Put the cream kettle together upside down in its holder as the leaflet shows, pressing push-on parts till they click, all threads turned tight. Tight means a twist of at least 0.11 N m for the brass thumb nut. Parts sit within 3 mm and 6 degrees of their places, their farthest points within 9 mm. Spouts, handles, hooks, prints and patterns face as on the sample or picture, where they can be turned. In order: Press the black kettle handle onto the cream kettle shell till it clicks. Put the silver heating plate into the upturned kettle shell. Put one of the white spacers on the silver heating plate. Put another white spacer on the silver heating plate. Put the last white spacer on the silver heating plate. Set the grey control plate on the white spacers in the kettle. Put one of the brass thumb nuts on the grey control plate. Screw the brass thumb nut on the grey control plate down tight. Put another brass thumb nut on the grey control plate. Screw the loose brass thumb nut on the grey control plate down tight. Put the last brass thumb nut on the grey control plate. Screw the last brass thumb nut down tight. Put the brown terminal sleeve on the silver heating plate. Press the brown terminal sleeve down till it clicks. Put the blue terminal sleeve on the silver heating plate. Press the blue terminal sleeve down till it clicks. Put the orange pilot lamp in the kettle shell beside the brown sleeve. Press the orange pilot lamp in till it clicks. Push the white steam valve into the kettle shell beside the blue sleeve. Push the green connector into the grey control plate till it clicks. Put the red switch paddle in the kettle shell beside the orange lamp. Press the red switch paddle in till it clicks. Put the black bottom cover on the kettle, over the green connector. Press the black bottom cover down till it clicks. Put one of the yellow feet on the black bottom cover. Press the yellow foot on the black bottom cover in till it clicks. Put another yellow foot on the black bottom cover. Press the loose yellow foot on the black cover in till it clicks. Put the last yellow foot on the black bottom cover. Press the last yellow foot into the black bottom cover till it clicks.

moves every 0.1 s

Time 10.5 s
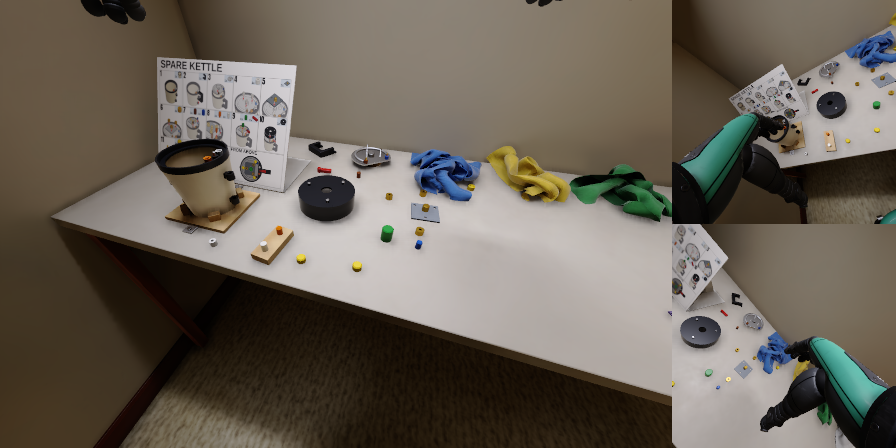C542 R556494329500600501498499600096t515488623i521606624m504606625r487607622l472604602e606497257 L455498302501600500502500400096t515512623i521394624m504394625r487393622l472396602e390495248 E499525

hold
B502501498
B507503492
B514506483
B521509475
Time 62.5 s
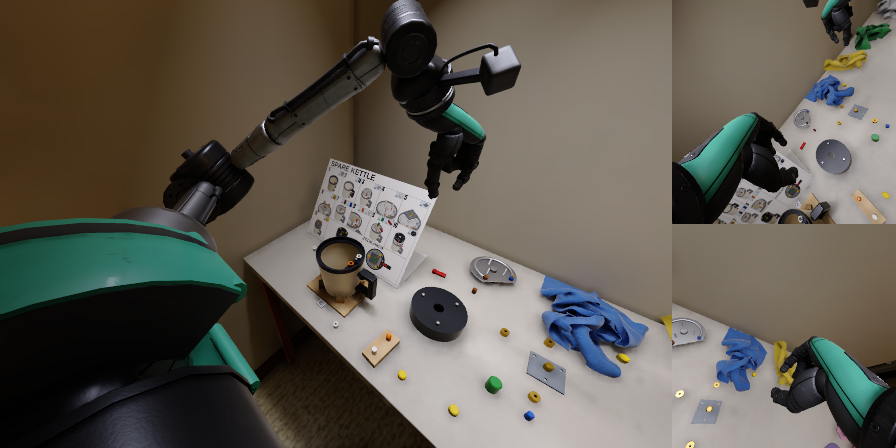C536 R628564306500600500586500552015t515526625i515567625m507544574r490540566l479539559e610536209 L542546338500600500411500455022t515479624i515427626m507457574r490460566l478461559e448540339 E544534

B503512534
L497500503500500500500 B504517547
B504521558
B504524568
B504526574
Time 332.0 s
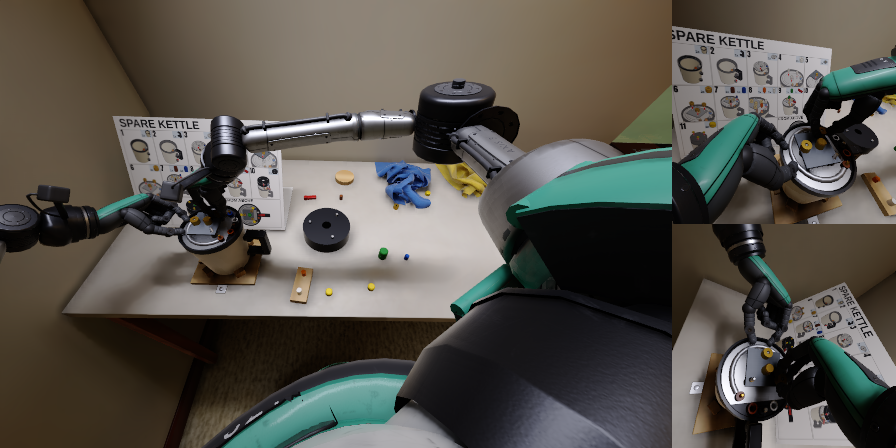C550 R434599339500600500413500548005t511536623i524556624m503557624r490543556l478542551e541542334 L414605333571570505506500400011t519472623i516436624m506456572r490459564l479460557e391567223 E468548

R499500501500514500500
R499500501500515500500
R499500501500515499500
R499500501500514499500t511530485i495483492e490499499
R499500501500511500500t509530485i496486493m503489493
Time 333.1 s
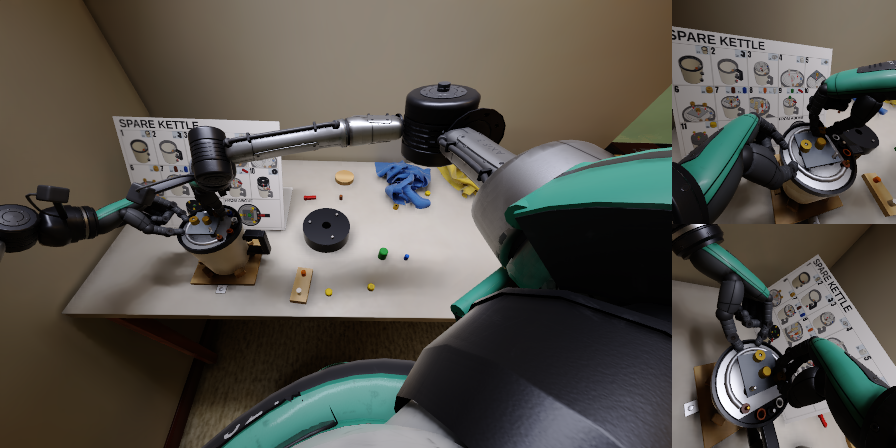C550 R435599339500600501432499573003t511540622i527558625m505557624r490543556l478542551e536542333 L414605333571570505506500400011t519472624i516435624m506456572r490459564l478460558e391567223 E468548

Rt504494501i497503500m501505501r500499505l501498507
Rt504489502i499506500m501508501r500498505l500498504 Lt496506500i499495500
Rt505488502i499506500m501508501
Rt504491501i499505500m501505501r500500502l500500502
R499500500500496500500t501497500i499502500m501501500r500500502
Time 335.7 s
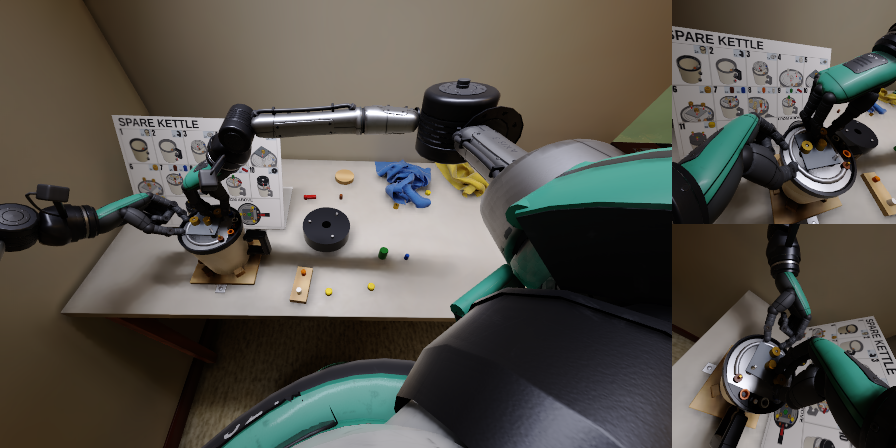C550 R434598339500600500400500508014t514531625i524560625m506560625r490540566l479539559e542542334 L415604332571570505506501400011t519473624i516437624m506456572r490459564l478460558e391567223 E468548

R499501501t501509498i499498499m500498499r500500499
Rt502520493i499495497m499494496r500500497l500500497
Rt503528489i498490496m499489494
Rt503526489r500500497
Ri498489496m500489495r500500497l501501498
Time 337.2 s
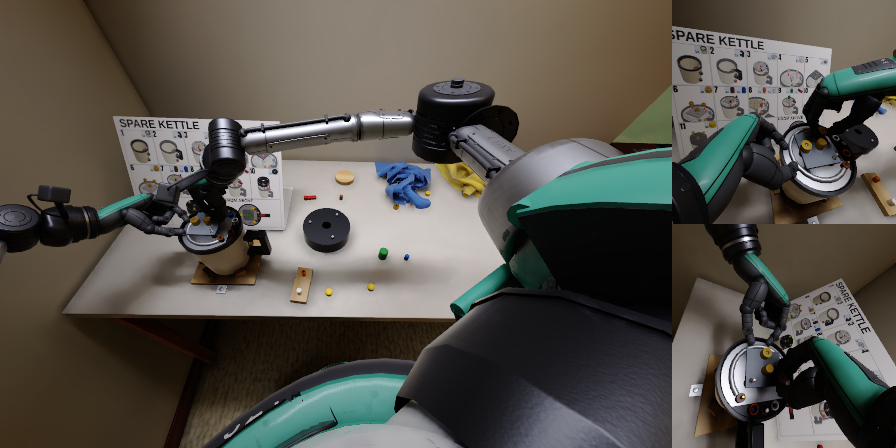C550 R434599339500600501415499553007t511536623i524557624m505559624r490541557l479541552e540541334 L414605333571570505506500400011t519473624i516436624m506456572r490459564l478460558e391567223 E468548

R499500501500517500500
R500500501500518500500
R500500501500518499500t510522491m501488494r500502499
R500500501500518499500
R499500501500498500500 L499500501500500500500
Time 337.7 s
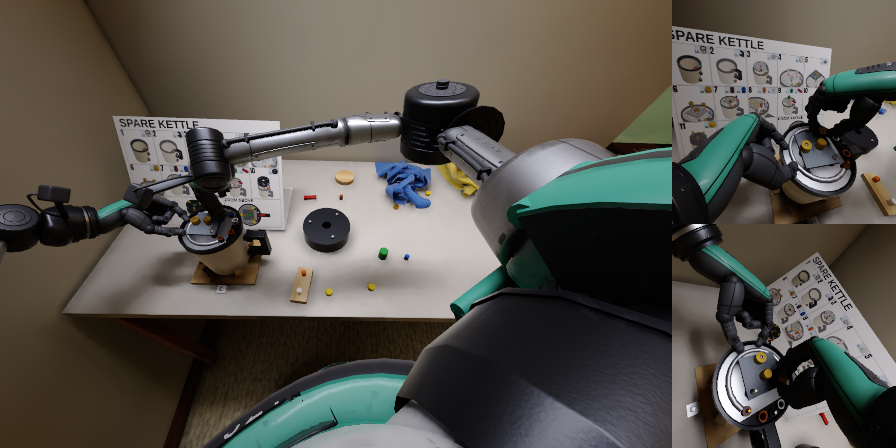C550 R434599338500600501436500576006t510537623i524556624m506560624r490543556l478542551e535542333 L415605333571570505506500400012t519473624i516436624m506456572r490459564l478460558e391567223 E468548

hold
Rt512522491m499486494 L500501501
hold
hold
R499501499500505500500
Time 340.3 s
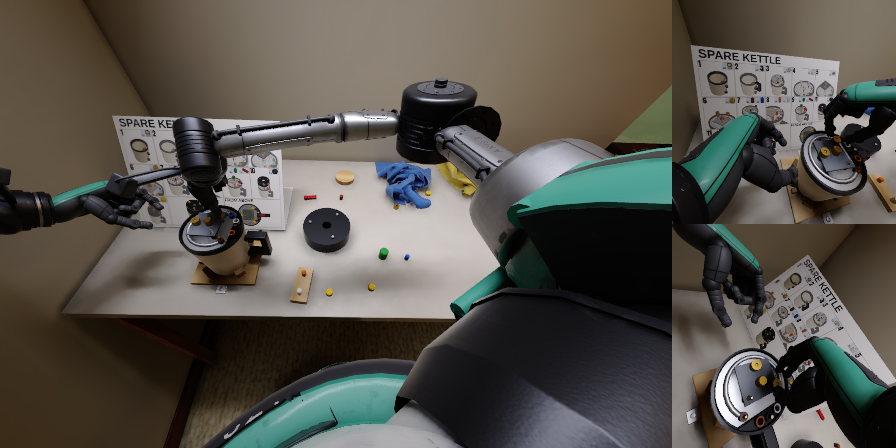C550 R433594338499600501437499578019t513529624i524563624m505564625r490542558l478541552e535541333 L402597332571570505506501400022t515479624i515428625m506457574r490460566l479461560e390563225 E468548

R482494490499496499500t502499501i500503501r500498506l500499503
R479497490500496499500m501501501l501497504e482495497
R481500491500496500500r500500503l501498503
R487502493r500500502l501499503
R493502496r500500502
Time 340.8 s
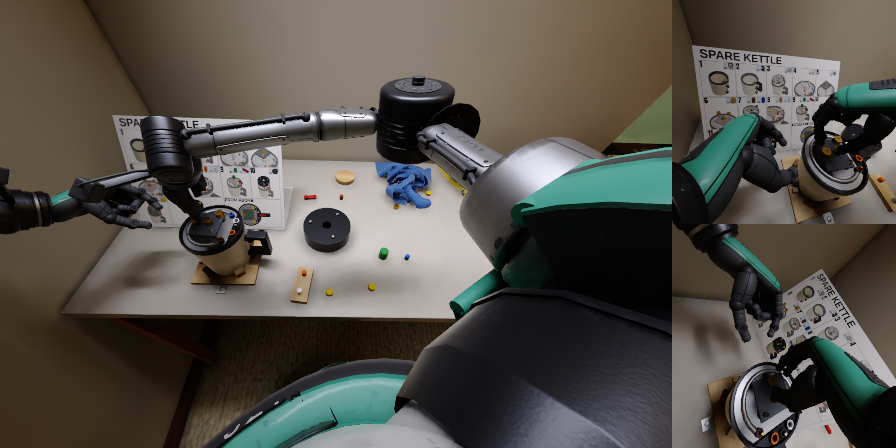C550 R425593333500600500433500574022t515528624i524565625m506565626r490540564l479538558e527540331 L402597332571570505506501400022t515479624i515428625m506457574r490460566l479461560e390563225 E468548

R497501498500499500500r500500502
Rl500501501
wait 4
R501499500
hold
hold
hold
R500503499
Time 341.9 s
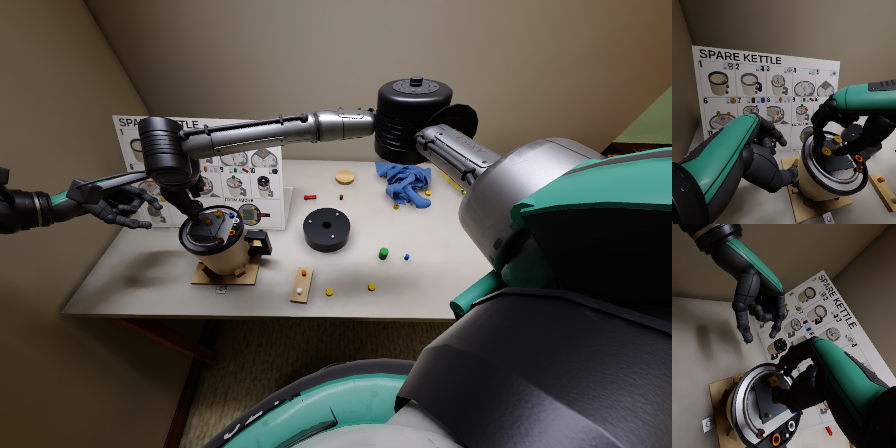C550 R424593333500600500432500573022t515528624i524565625m506565626r490540566l479539559e526540331 L402597332571570505506501400022t515479624i515428625m506457574r490460566l479461560e390563225 E468548

R500507498
R500510498
R500509500
R500507500500500501500
R500505500
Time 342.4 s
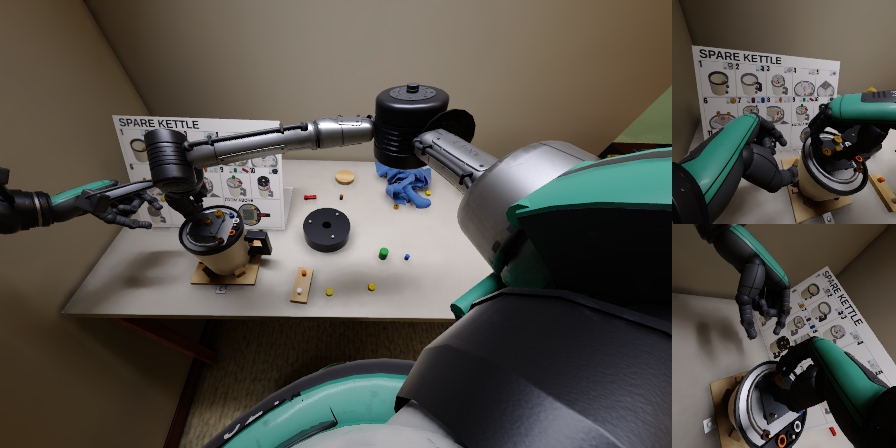C550 R424598333500600500432500573022t515528624i524565625m506565626r490540566l479539559e526543330 L402597332571570505506501400022t515479624i515428625m506457574r490460566l479461560e390563225 E468548

hold
R500501500
hold
hold
Rt500503500i500497500m500496500
R500500500500499499500t500505500i500495500m500494500
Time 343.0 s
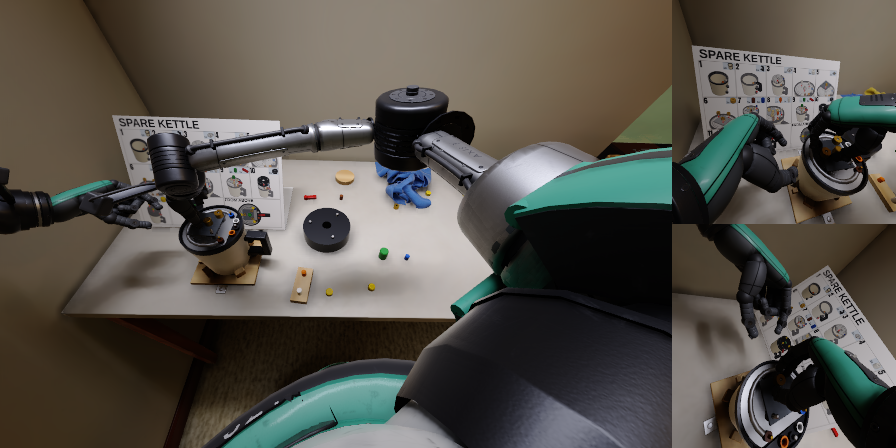C550 R424598333499600500432500573019t515530624i524564625m506563626r490540566l479539559e526543330 L402597332571570505506501400022t515479624i515428625m506457574r490460566l479461560e390563225 E468548

Rt500505500m500494500
Rt500505500i500495500m500495500
Rt500505498i499498499m500497498
Rt501515495i499494498m499493496r500501498l500500498
Rt503524490i498491496m499489494r500500497
Rt503526489i498489496m499488494r500500497l501500497
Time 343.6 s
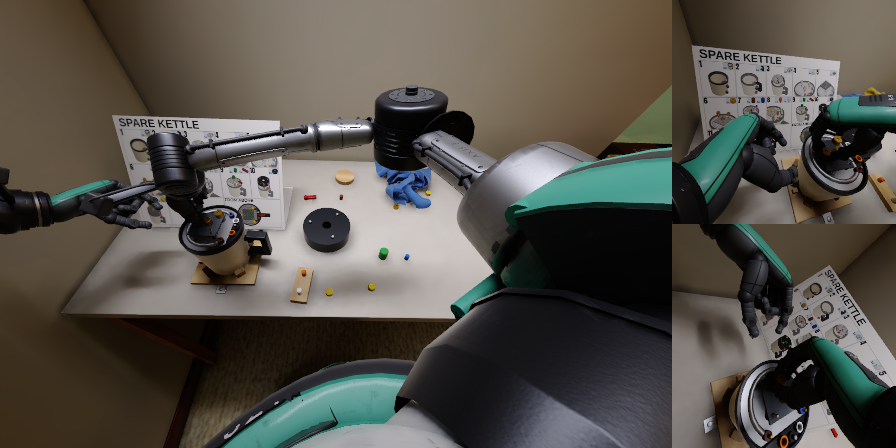C550 R424599333500600500431500573010t515534624i524558625m506558625r490540564l479539558e526543330 L402597332571570505506501400022t515479624i515428625m506457574r490460566l479461560e390563225 E468548

Ri498489496r500500497
Rt501524490r500500497l501501498
R500499500500501500500r500500497l500500498
R500499500500506500500m500488494r500500497l500500498
R500499500500511500500t500521492i498491496m500489495l500500498
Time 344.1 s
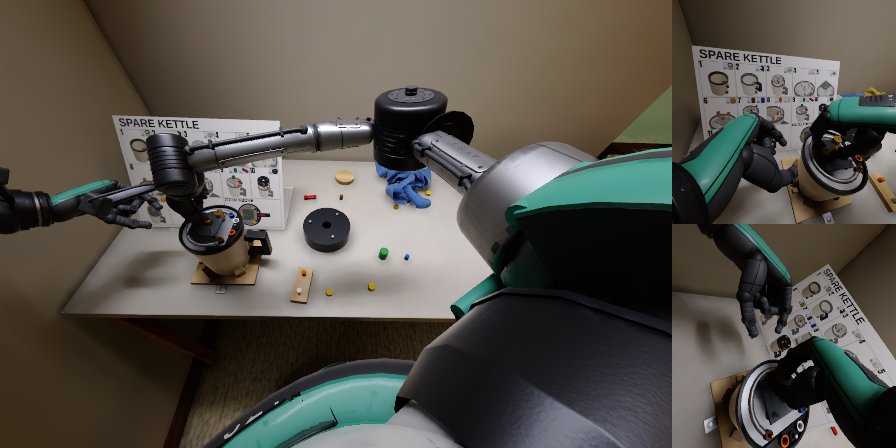C550 R424599333500600500434500575009t516535624i524558625m506558625r490540560l479540554e525543330 L402597332571570505506501400022t515479624i515428625m506457574r490460566l479461560e390563225 E468548

R500499500500514500500t500516494i498493497m500492496r500501497l500501498
R500499500500515500500l500501498
R500499500500515500500i499494498m499491496
R500499500500515500500r500501499l500501499e488498496
R500499500500514500500
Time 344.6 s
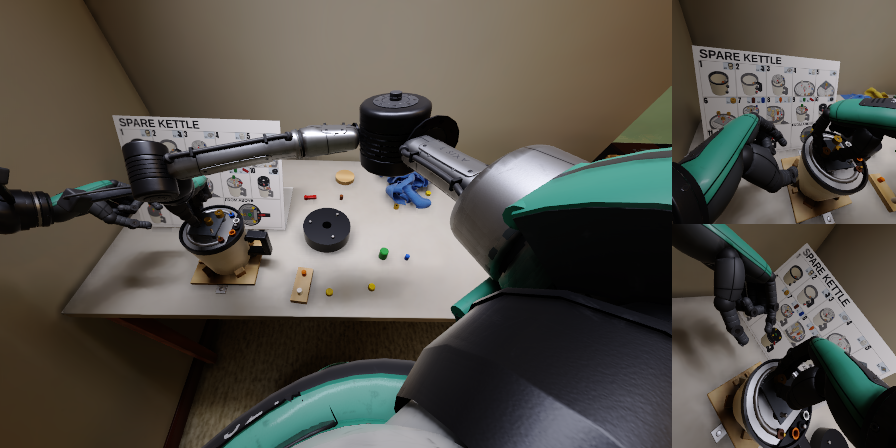C550 R424599332500600500455500590009t513535623i524558624m506559625r490541557l478541552e520544328 L402597332571570505506501400022t515479624i515428625m506457574r490460566l479461560e390563225 E468548

R500499500500514500500t504516495r499502499l500501499
R500499500500515500500
R500499500500515499500
R500499500500515499500t507519493i498493497m500489495
R500499500501514500500t508521492i498492497m500488494
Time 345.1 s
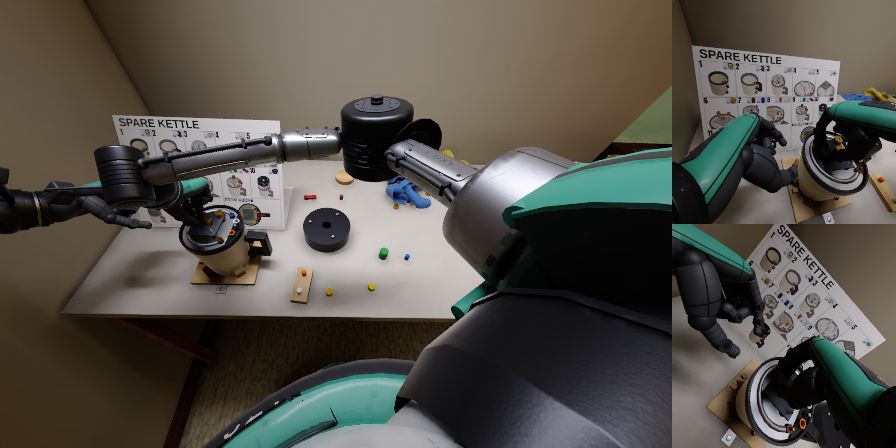C550 R424599332500600500480501598008t511535623i524557624m506559625r490543556l478542551e513545325 L402597332571570505506501400022t515479624i515428625m506457574r490460566l479461560e390563225 E468548

R501499500501509500500t509524491i498491497m499486494
R501499499500503500500m499486493
Rt511523491
hold
R500499500500501500500
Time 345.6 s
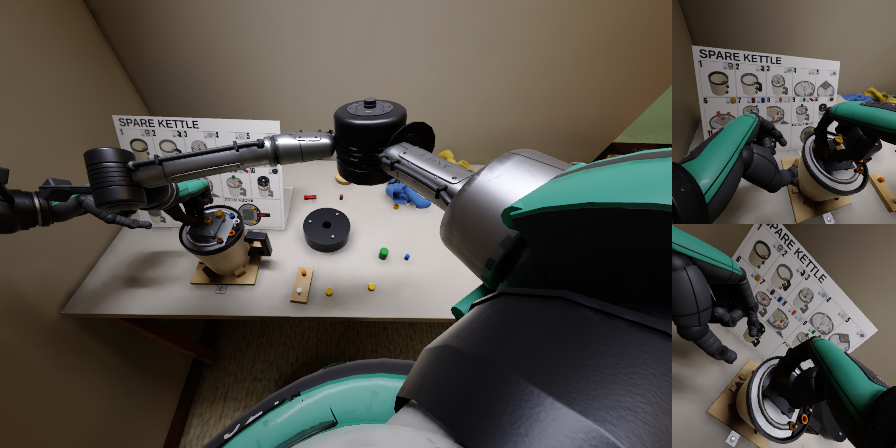C550 R424598332500600500487500599007t511536623i524556624m507559625r490543556l478542551e512545324 L402597332571570505506501400022t515479624i515428625m506457574r490460566l479461560e390563225 E468548

R500499500500504500500
R500499500500508500500t511523490i497491496m498485492
R500499500500510500500
R500499500500510500500
R500500500500500500500t513524490
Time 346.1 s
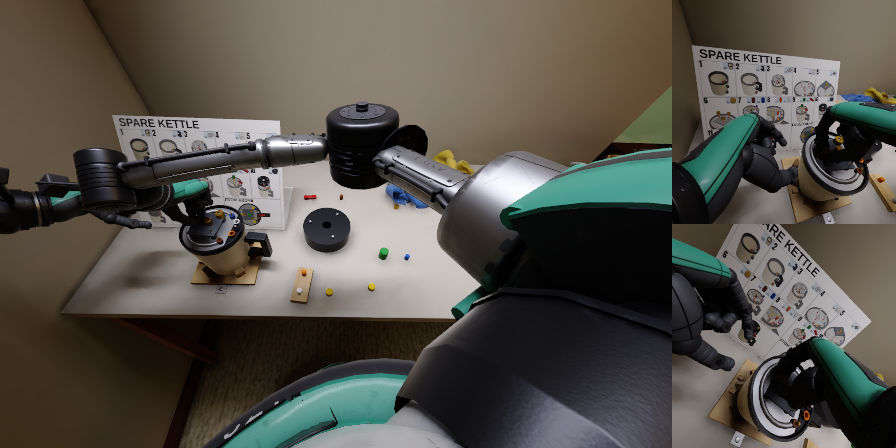C550 R424598332500600500500500600007t511536623i524556624m507559625r490543556l478542551e509546323 L402597332571570505506501400022t515479624i515428625m506457574r490460566l479461560e390563225 E468548

hold
R501499500
hold
hold
Rt512523490i498492497m498485493
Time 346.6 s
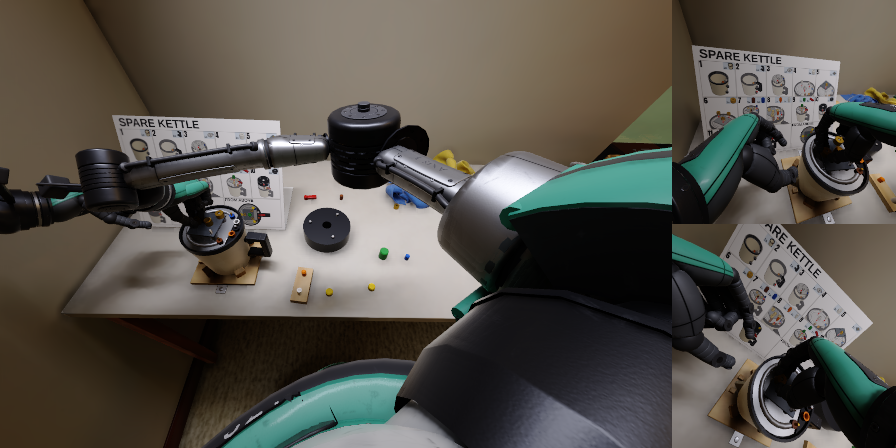C550 R424599332500600500496500600008t512535623i524556624m507559625r490543556l478542551e510546323 L402597332571570505506501400022t515479624i515428625m506457574r490460566l479461560e390563225 E468548

Rt506511497i499496499m499493497
Rt499500500i500501500m501500500
Rt500499500m501501500
Rt500499500i500502500m501502500
Rt501498500i500502500m500502500
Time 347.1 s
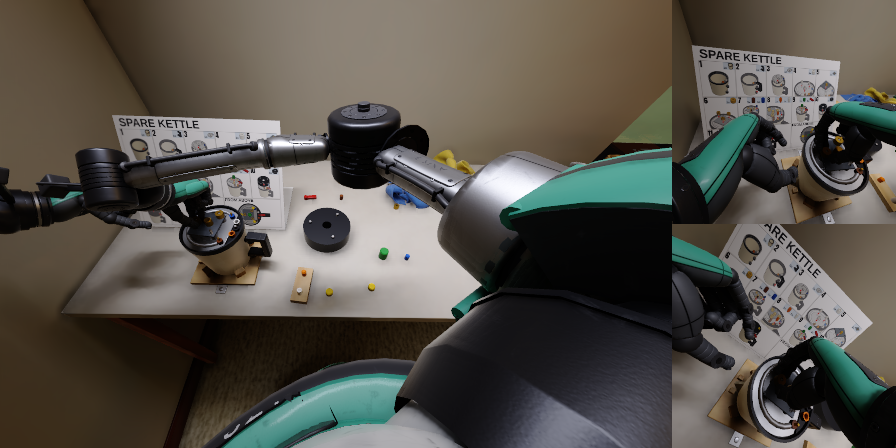C550 R424598333500600500496500600012t511533624i524559625m507561626r490543556l478542551e510546323 L402597332571570505506501400022t515479624i515428625m506457574r490460566l479461560e390563225 E468548

Rt501497500i500503500m500503500
Rt502495500i500506500m500504500r500498503l500499501
Rt503497500r500498506l501498505
Rm499502500r500498506l500498504
Ri499501501m499500500r500500503l501499506
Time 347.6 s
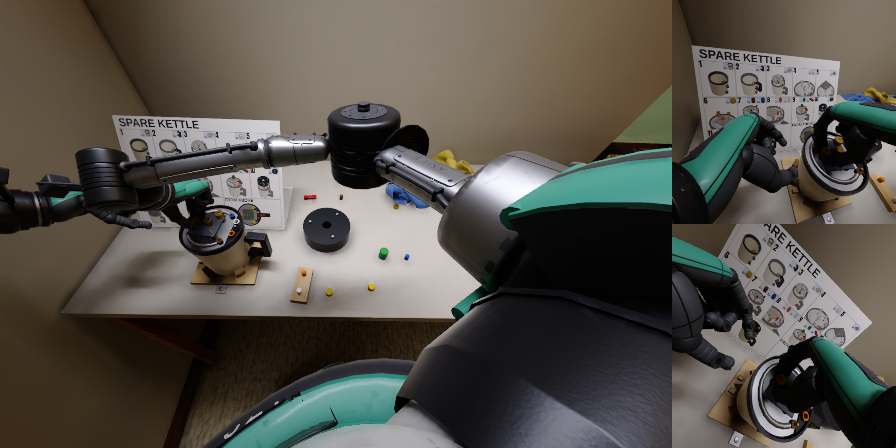C550 R424598333500600500496500600022t514529624i524565625m507566626r490540561l478540555e510546323 L402597332571570505506501400022t515479624i515428625m506457574r490460566l479461560e390563225 E468548

Rr500500502
Rr500500502l501499504
R500499500r500499503l500500502
Rr500500502l500500501
R500496500500496500500r500500502
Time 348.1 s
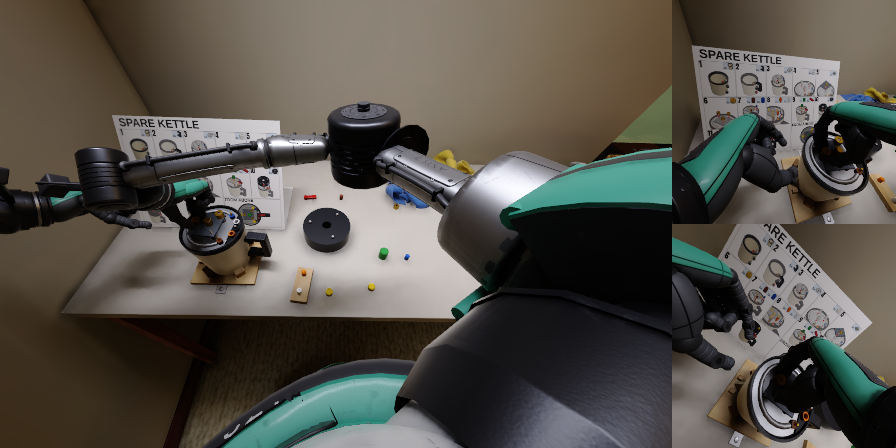C550 R424598332500600500496500600022t514529624i523565626m506565625r490540565l478539559e510546323 L402597332571570505506501400022t515479624i515428625m506457574r490460566l479461560e390563225 E468548

R500492499500491500500
R502489500500486500500
R503488499500482500500
R507489500500481500500
R511491500500481500500e527493512
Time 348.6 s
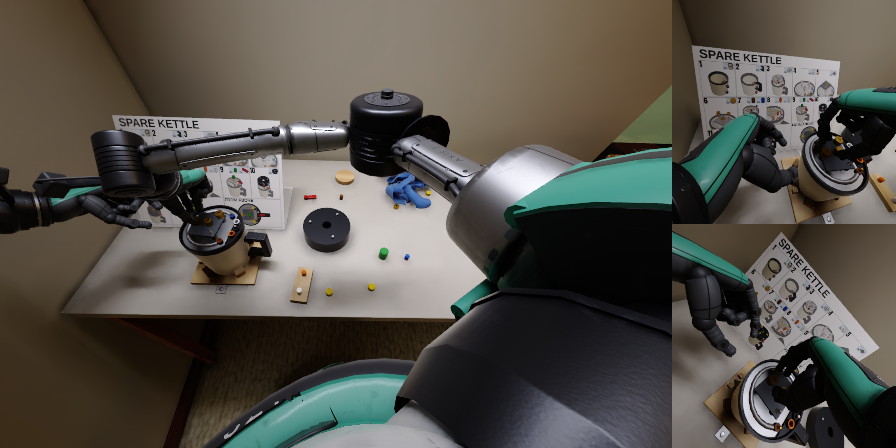C550 R426593332500600500468500595022t514529624i523565626m506565625r490540566l478539559e517543327 L402597332571570505506501400022t515479624i515428625m506457574r490460566l479461560e390563225 E468548

R511495500500486500500e522494509
R506498499500493500500
hold
hold
hold
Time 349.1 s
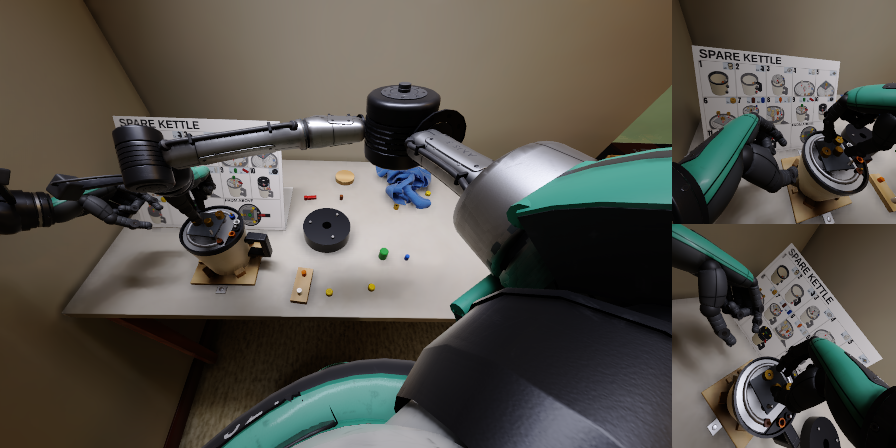C550 R428592332500600501459499591022t514529624i523565626m506565625r490540566l478539559e522542330 L402597332571570505506501400022t515479624i515428625m506457574r490460566l479461560e390563225 E468548

hold
Ri500501500
Rt500495502i500507502m500496497
Rt500482503i498521503m499484484
Rt500469501i496532500m499478465
Rt501467497i495531496m500483460
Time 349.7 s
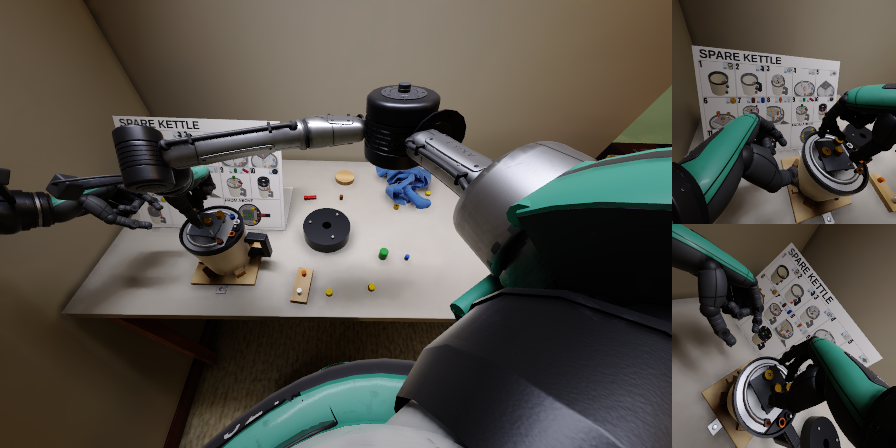C550 R428592332500600501459500591041t514511627i522586629m505548607r490540566l478539559e522542329 L402597332571570505506501400022t515479624i515428625m506457574r490460566l479461560e390563225 E468548

Rt501476496i494519495m501497470
Rm501501484
Rm501501493
hold
hold
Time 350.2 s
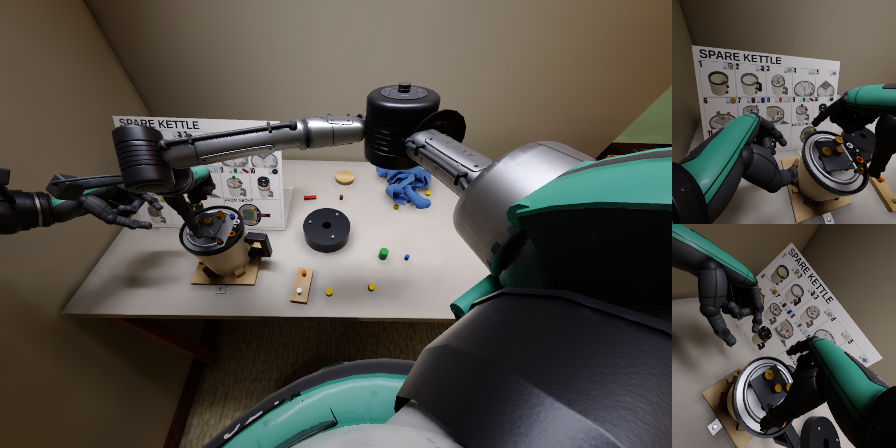C550 R428592332500600501459500591072t515487623i516605624m507544575r490540566l478539559e522542329 L402597332571570505506501400022t515479624i515428625m506457574r490460566l479461560e390563225 E468548

hold
hold
R508498503499497500500t500507502i500491502
R516498507499495500500t500513502i500485502
R527502512500492501500t500515501i500483501
R535508515500489501500t499511500i499488500
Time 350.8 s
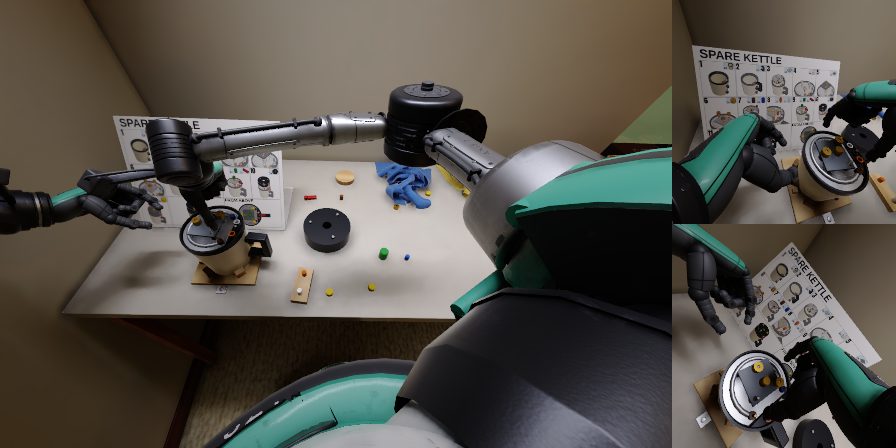C550 R436593336499600500451499587050t515502625i516589625m507544575r490540566l478539559e530542332 L402597332571570505506501400022t515479624i515428625m506457574r490460566l479461560e390563225 E468548

R544512518500487500500t499509499i499488500e556500507
R549514520500485500500t500511500i500488500e561499502
R551514521500484500500t500512500i500495500e564499497
R551514521500484500500t500510500i500496500e562498491
R551516521499485500500t501513499i501485498m500500498r500500499l501500499e558497487
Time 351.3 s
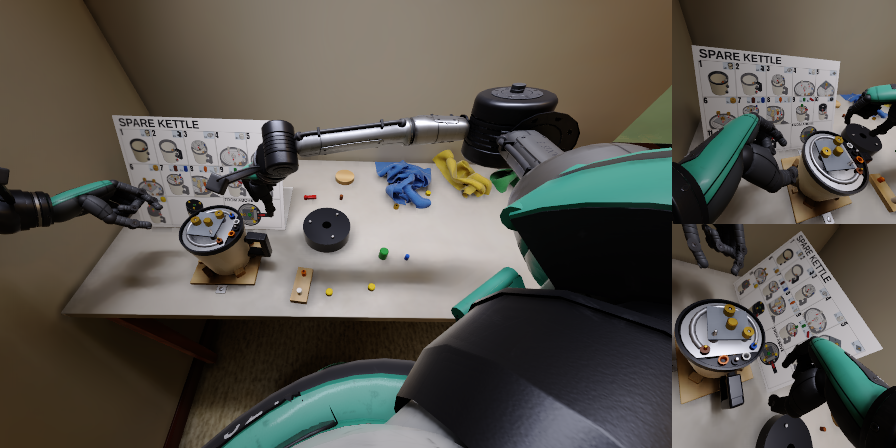C550 R461600346499600500430499571028t515517624i515577625m507544575r490540566l478539559e561542332 L402597332571570505506501400022t515479624i515428625m506457574r490460566l479461560e390563225 E468548

R551515521499485500500t500498500i500498500m500500499r500500501l501500500
R552515522500485500500t501500500i500499500r500500501
R551514521500484500500t500498500i500507501r500500501
R551515521500484500500i500503500
R551515522500484500500
